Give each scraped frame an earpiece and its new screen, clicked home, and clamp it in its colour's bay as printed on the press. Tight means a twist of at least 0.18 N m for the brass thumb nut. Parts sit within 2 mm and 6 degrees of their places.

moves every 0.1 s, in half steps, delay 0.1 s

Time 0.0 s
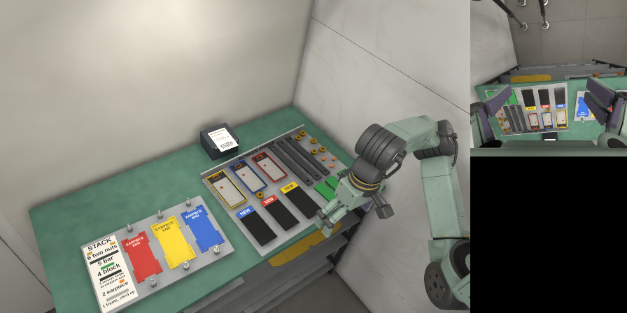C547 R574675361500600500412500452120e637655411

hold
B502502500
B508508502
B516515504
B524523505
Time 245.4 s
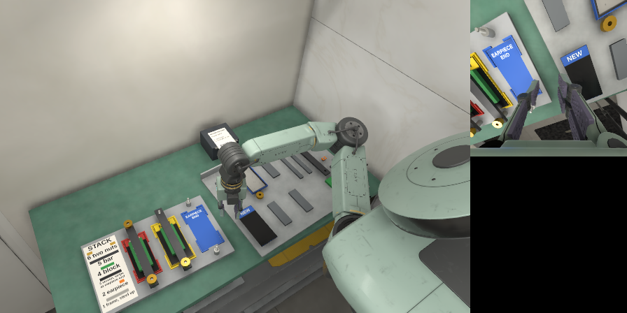C547 R508731405499600500599501514034e595677434

R574498589500482498500
R572498588500482498500
R572498588502482498500
R574500590502482500500e568510470
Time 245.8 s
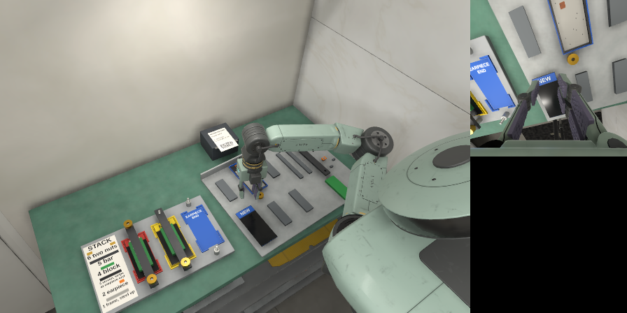C547 R524731424500600499596500527034e613683430

R574500589500482500500e562504469
R572500588500482498500e554502471
R572502588502482498500e546488469
R574502590502482498500e542486470
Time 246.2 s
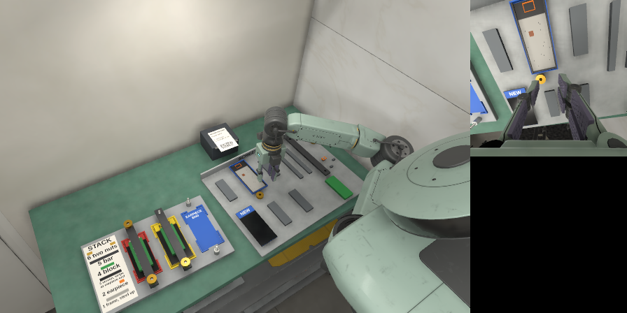C547 R539731442500600499592501539034e627685424

R574502589502482500500e530496478
R574504589500480500500e524510485
R572506588502482498500e516514491
R574506590502482498500
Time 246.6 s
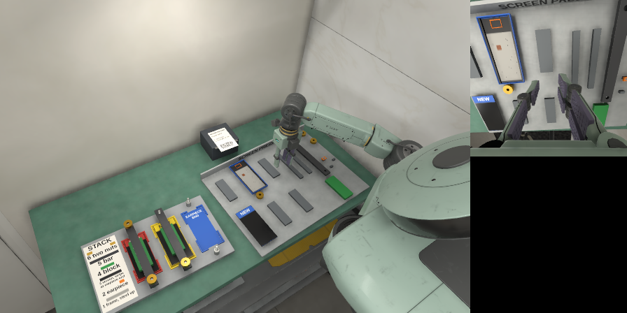C547 R555731461500600499586501551034e634684419

R572506588502482498500
R572506588502480500500
R571506586502480500500
R572506588500482498500
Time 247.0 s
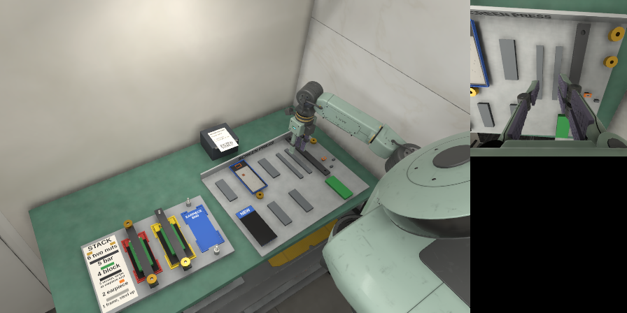C547 R571732480500600500578501562034e635687419

R570506588502482498500
R568506587502482498500
R565508582502484498500
R546518560502488498500
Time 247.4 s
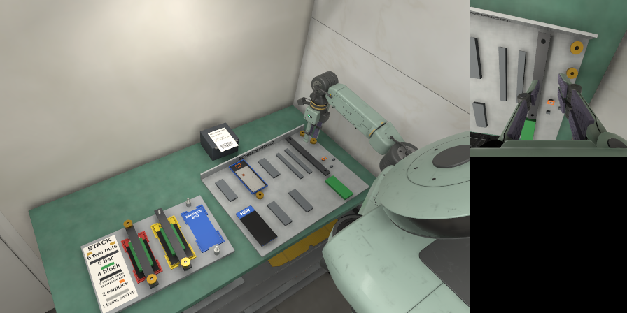C547 R586734498500600499569501572034e631688422

R525526534502492498500
R509520514
R501506504
hold
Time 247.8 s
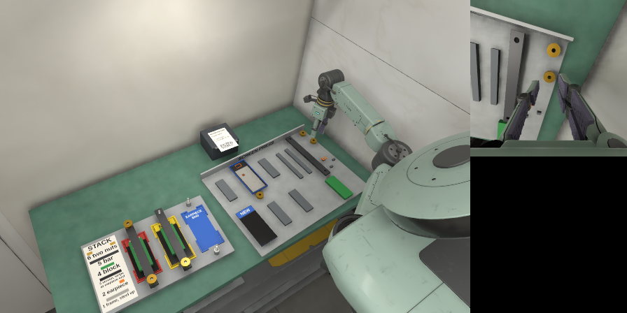C547 R593738507500600499564500577034e627689424

hold
hold
hold
hold
R498508500500486500500
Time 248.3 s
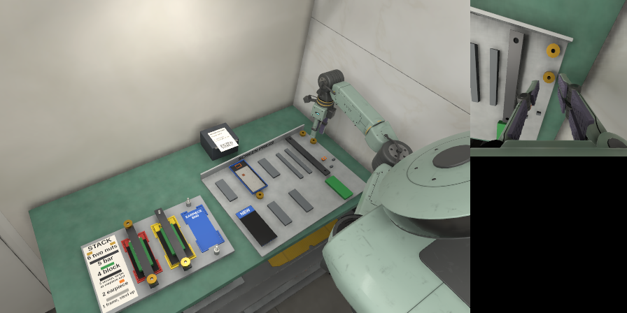C547 R593738507500600500565500576034e628689424

R500516500500472500500
R500520500500468500500
R500522500500470500500
R500528500500480500500
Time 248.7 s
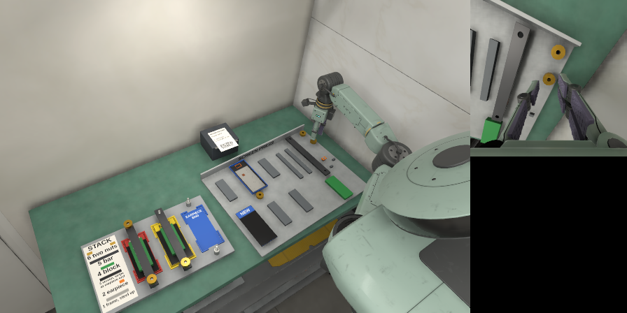C547 R593741507500600500549500587034e628691424

R500534500500490500500
R500532500
R500524500
R500512500
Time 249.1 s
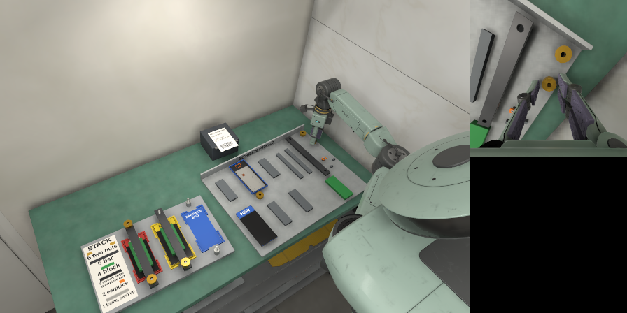C547 R593747507500600500543500590034e629694424

hold
hold
R500500500500500500489
hold
hold
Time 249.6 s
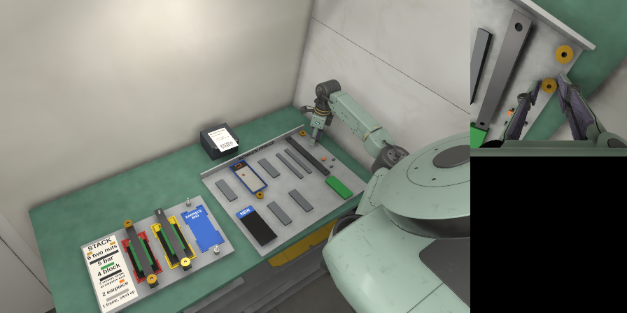C547 R593748507500600500543500590032e629695424

hold
hold
hold
R500476500
R498450500
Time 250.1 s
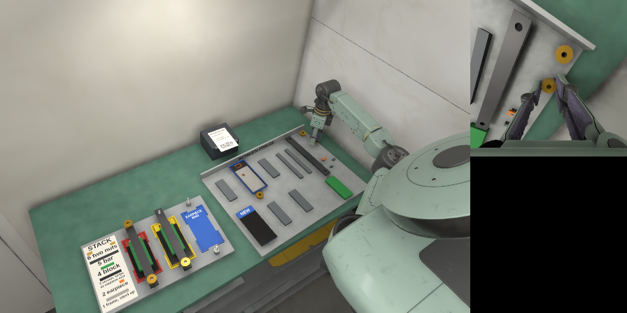C547 R593748507500600500543500590026e629695424

R491426494500494500500
R480416487500488500500
R463422475500476500500
R443432462500462500500
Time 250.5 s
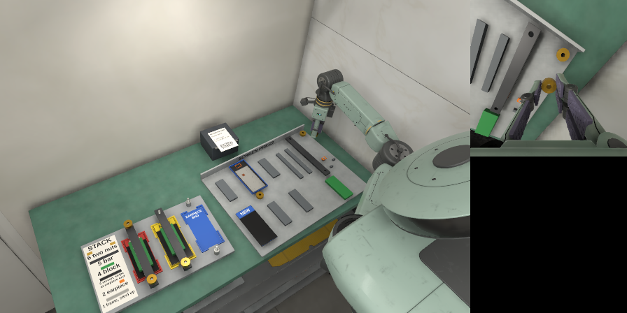C547 R591735506500600500539500592026e628688424

R427456451500452500500
R416476444498444500500e497478495
R411488441498442500500e492478498
R407492438498440502500e487486505
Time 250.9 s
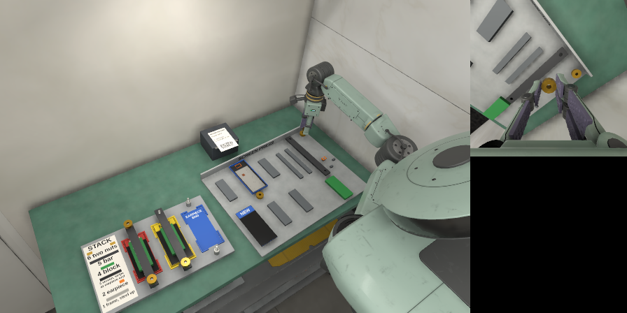C547 R577725496500600501507499600026e627682423

R409494439498440502500
R409494440500440502500
R405494438500438500500
R405494438500438500500
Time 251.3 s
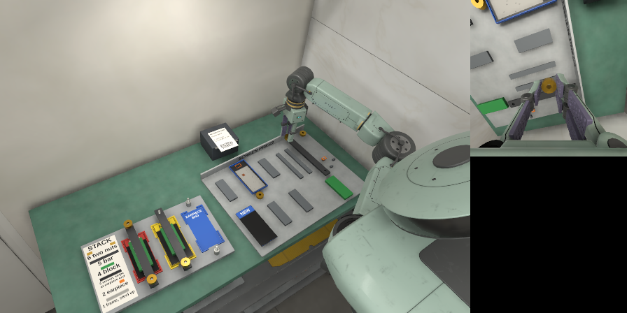C547 R558723483500600500464500593026e624680424

R405496438498438500500
R409496440498440502500e458484515
R409498439498440502500e454474512
R409498439500440500500
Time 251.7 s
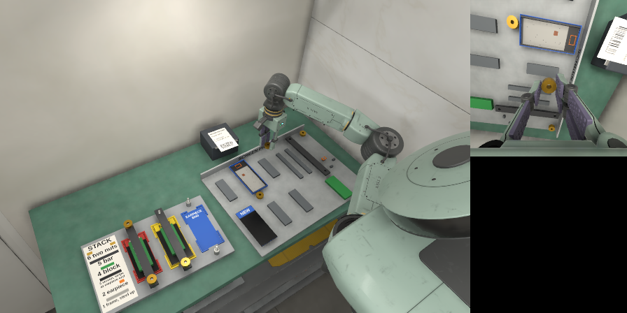C547 R538722470500600500427500568026e616679428

R405498438500440500500
R407500440500442502500
R407500438500440502500
R407500438500438500500
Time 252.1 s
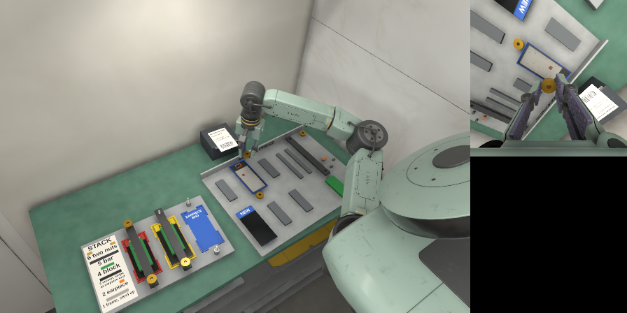C547 R519722458500600500405500531026e604677432

R407502438500438500500
R409504440500440500500
R409504440500442502500
R407504438500440502500
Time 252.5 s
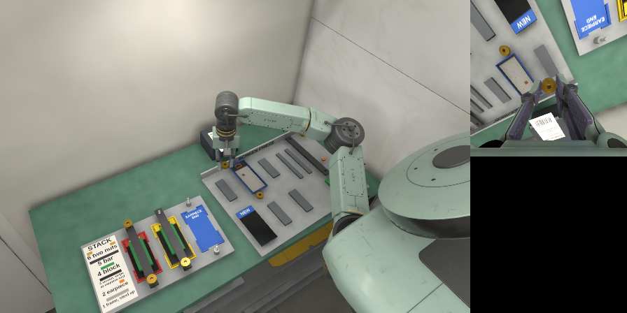C547 R499722445501600500401501486026e587678435

R407504438500440502500
R407506438500440500500
R409506439500440500500
R409506439500440500500
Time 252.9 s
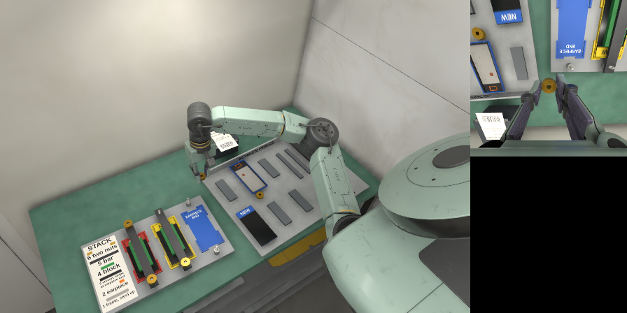C547 R480723432500600500416500446026e568679435

R407506438500438502500
R409506439500440502500
R409506440500440502500
R416506444502446502500
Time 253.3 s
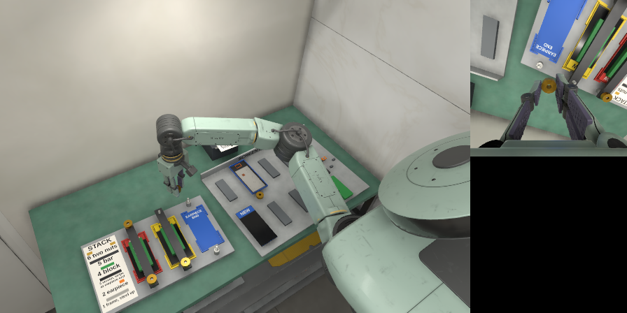C547 R461725419501600500447500415026e548681430

R441516460502462502500
R468522478500478502500
R487516495500490500500
R496506499
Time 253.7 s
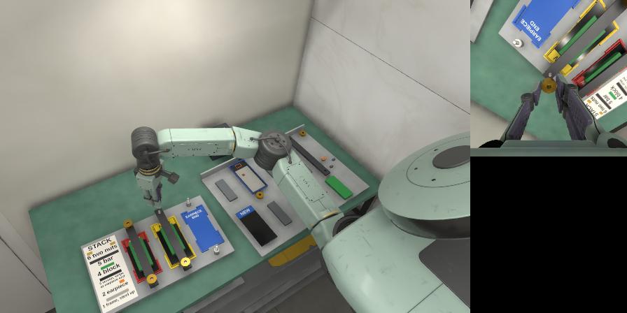C547 R447728410500600500475500403026e535683424

hold
hold
hold
hold
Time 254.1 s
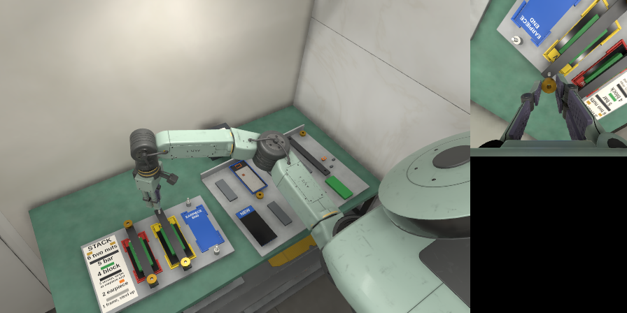C547 R447728410501600500476500403026e535683424

hold
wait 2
R505516497
R509532496
R507538497
